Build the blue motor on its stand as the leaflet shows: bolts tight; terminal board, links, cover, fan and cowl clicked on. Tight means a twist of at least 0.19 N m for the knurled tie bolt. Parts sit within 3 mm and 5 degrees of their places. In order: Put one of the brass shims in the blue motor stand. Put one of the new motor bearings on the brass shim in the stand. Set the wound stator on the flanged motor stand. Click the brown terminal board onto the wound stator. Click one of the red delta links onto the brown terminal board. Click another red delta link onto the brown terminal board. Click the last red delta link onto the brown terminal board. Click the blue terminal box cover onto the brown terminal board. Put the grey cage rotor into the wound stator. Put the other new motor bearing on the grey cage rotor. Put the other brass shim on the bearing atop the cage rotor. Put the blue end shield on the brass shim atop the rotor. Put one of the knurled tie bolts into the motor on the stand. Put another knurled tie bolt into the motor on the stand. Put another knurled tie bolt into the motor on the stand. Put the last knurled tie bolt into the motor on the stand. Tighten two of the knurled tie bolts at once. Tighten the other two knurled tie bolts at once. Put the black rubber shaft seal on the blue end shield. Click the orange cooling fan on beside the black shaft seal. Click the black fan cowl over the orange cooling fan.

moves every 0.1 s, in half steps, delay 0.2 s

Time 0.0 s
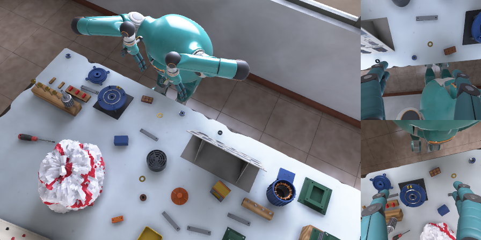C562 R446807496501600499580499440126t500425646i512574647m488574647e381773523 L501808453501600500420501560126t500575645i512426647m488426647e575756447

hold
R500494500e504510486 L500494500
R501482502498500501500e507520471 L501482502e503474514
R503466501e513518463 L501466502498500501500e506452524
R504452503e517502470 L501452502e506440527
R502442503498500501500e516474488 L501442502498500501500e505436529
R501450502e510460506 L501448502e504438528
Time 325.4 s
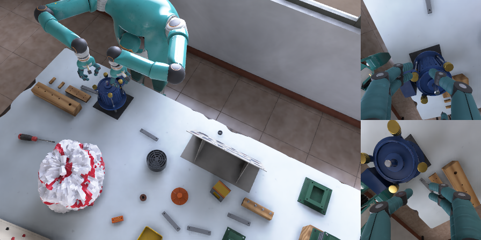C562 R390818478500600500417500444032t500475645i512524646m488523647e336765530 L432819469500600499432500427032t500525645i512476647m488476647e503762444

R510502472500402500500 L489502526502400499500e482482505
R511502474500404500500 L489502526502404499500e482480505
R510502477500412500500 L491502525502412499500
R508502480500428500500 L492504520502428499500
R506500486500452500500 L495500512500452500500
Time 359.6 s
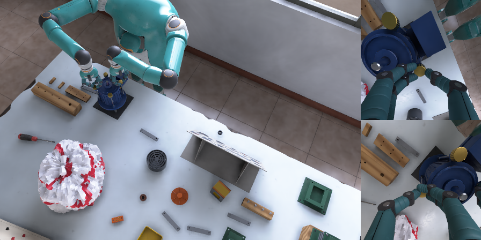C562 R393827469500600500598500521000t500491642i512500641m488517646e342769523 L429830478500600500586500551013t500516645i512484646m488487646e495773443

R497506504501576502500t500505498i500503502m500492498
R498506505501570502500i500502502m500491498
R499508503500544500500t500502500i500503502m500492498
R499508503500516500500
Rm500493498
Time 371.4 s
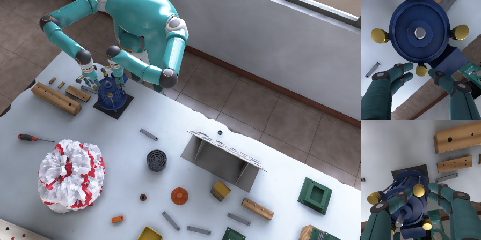C562 R393828469499600498420500560031t500475646i512523647m488524647e341774523 L429829478500600500479500598031t500524646i512477647m488476647e495771444

R480470553500562500500t500499500 L517474455502434499500
R484478565500580500500 L519480445502418499500
R498486562502586499500 L513486446500412500500
R520492551502588499500 L500490453500412500500
R540500538500590500500 L483496459502412499500
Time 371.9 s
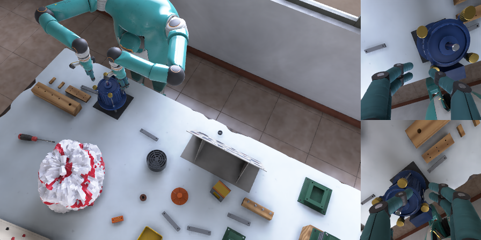C562 R390820481500600499461501592032t500475645i512524647m488524647e336768531 L432821467500600500431500572031t500525646i512476647m488476647e503765444

R553506529501584502500e518486477 L466500466502410499500
R558510520502574499500e526486468 L455506474499410498500
R549510513502558499500 L450510481499418498500e453492504
R533506508500538500500 L450510486500428500500
R518502504500520500500 L459506490500444500500
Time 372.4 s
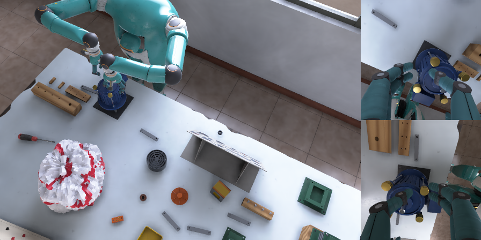C562 R402821490500600500535500594032t500475645i512524647m488524647e337765529 L425821458501600500400501496031t500525646i512476647m488476647e499764444

L473508496500464500500
R502500499 L486502498498480501500
L495500498
hold
hold
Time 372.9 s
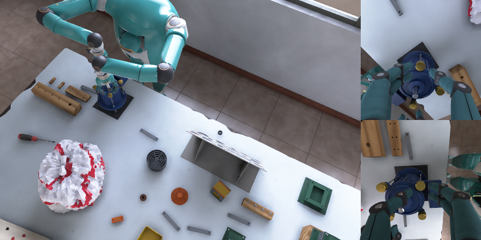C562 R405821490500600500547500588032t500475645i512524647m488524647e340764526 L417823456501600499409500458031t500525646i512476647m488476647e490764445

hold
hold
L503500501
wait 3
R500508500 L500508500
R500518500 L498518501
R499528498 L498528501503500501500
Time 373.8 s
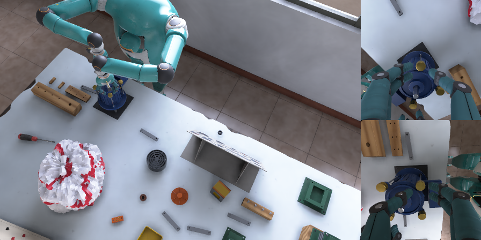C562 R406821490500600500547500589032t500475645i512524647m488524647e340764526 L417823456500600499409500459031t500525646i512476647m488476647e491764445

R499532498m500499500 L497532499t500499500i500501500m500501500
R500528500497502499500t500503500i500497500m500496499 L498530501
R501520502t500501501i500499500m500499500 L498522501
R500510500500500500500t500503499i500497499m500497499 L500512500
R500504500t500499500i500501500m500501500
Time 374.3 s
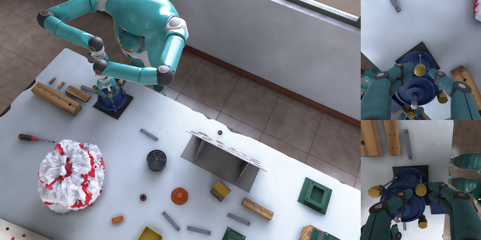C562 R405828490500600500547500588031t500475645i512523647m488523647e340768526 L416830456500600501409500459030t500524646i512477647m488476647e490768445

hold
Rt500499501
hold
Rt500504500i500495500m500495500 Lt500495500i500506500m500505500
Rt500505500
Rt500505500 Lt500495500m500505500
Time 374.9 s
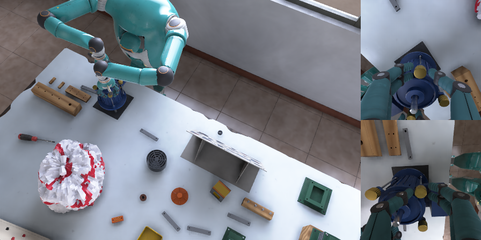C562 R405829490500600500547500588029t500476646i512523646m488522646e340769526 L416831456500600500409500459029t500524646i512477647m488477647e490768445

Rt500505500i500495500m500495500 Lt500495500i500506500m500505500
Rt500499500i500495500m500495500 Lt500497500i500506500m500505500
Lt500500499i500501500m500505500
Ri500495500m500500499 Lt500498499i500503499m500501500
Rt500511497i500494498m500494498 Lt500482492i500514494m500512495
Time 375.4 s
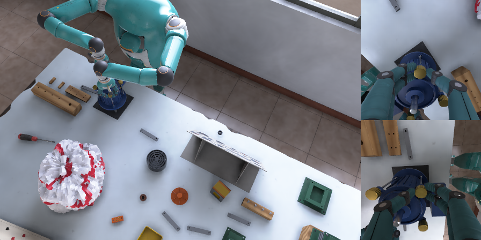C562 R405829490500600500547500588019t500480646i512516647m488516647e340769526 L416831456500600500409500459018t500519646i512483648m488484647e490768445

Rt500527488i500484493m500483493 Lt500469484i500525489m500521490
Rt500538478i500474486m500473487 Li500524489
R500500500500502500500 L501498502500502500500t500472485
R501500502500512500500t500530484i500478489m500477489 L501498502500514500500t500473486
R501498502500524500500t500527486i500481491m500478490 L501498502498524501500
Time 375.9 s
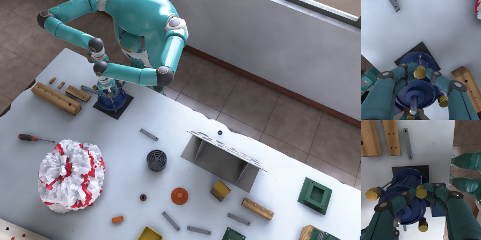C562 R405830490500600500547500588013t500483645i512513646m488514646e340769526 L416831456500600500409500459014t500516645i512485647m488485646e490769445

R501498502500528500500t500528485i500479490m500477489 L501498502498528501500t500469483i500525488m500523489
R501500502498530501500t500532482i500477488m500474487 L501498502500530500500t500466480i500528486m500526487
R503500501498530501500t500535478i500474486m500471485 L500498500500530500500t500463476i500531483m500528485
R502498499500528500500t500536477i500474486m500469484 L502498499501528502500m500526486
R500500500500494500500 L502500499500492500500t500464477i500532483
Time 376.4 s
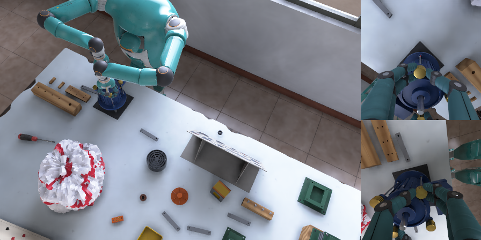C562 R405830490500600499565500576013t500483645i512512646m488515646e339769526 L416831456500600500402500481013t500516645i512485647m488487646e490769445

hold
hold
hold
hold
L502500499500512500500
L502500499500524500500
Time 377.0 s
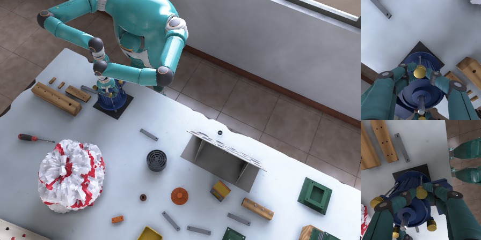C562 R405830490500600499565500576013t500484644i512512645m488515646e339769526 L416831457501600500402501480012t500516645i512485647m488488646e490769445

L502500499500528500500
L502500499500528500500
L501500497500530500500
L501500497499530503500
R500500500500500500500 L500500500500498500500i500534482m500523487
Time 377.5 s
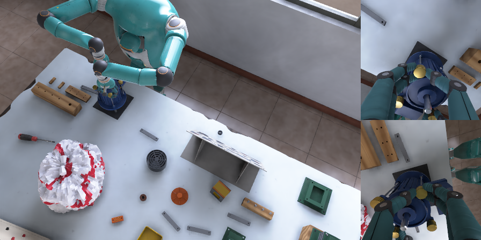C562 R405830490500600499565500576013t500484644i512512645m488515646e339769526 L416831457501600500400501501012t500515645i512484647m488489645e490770445

hold
Li500535481m500521489
L501500497
hold
Rt500531482i500478489m500473487 Lt500469482i500531485m500518491
Rt500514494i500490496m500488495 Lt500486494i500514495m500508497
R500498500t500499500i500501500m500501500 L501498497t500501500i500500501m500499500
Rt500498500i500502500m500502500 Lt500502500i500498500m500498500
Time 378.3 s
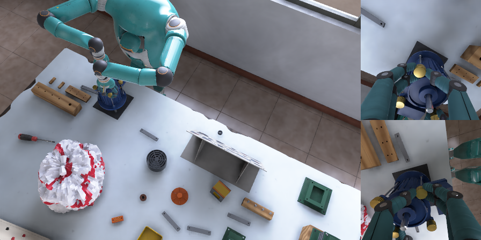C562 R405830490500600499565500576014t500483645i512512646m488515646e339769526 L416831457501600500400501503013t500516645i512483647m488490645e489770445

R500498500t500497500i500503500m500503500 L501498497t500503500i500497500m500497500
Rt500497500i500503500m500503500 Lt500503499i500496499m500496499
R501498497t500496500i500508500m500505500 Lt500505500i500496499m500491500
Rt500496500 Lt500505501m500490501
R500500500t500498500 Lt500503501i500499500m500490501
Rt500498500i500504500m500503500 Lt500502501i500498500m500494501
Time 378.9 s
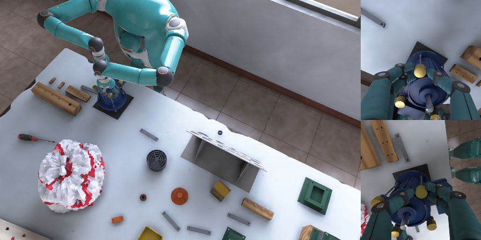C562 R405829490500600499565500576025t500478645i512518646m488520646e339769526 L416831457501600500400501503024t500522645i512478647m488483645e490770445

R500492500 L498490501i500499500m500498501
R497480499 L500478500500498500500t500501500
R487466505 L510468502499486503500
R471454513 L521464505499468503500
R449452527 L538468507500442500500
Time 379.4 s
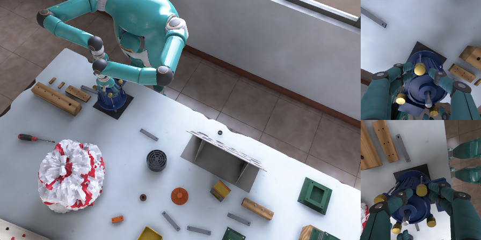C562 R404826490500600499565500576031t500475645i512523646m488524646e339768526 L417828457501600500400501501031t500524646i512476647m488476647e490768445

R427460538503498501500 L553476511502418499500
R417488548503486501500 L556482516502406499500
R418520554502472499500 L549486520502402499500
R421548557500462500500 L534490527504402498500e525476505
R424564557500458500500 L519496537504402498500e509476504
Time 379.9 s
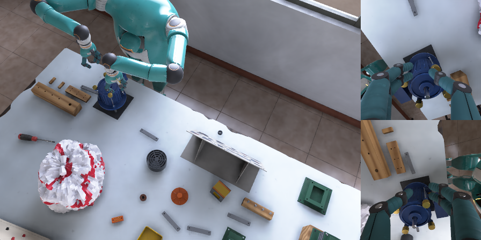C562 R387818500500600500559500581032t500475645i512524646m488524646e329763543 L429821460499600500422499438031t500525646i512476647m488476647e501763444

R425568559500456500500 L505502545501402497500e493480504
R428568557500456500500 L493508551501402497500
R435558549500460500500 L485508553502410499500
R447550541500466500500 L483512549504420498500
R463534528500476500500 L484508535502440499500
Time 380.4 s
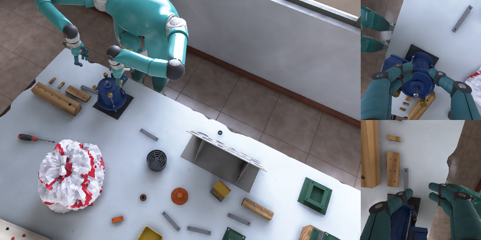C562 R367836516500600500523500597032t500475645i512524646m488524646e320768571 L431821471500600499502499400031t500525646i512476647m488476647e502757445

R478522518501486502500 L491504522502462499500
R488510508501494502500 L497502511501480502500
hold
L500500500500498500500
R502500499500500500500
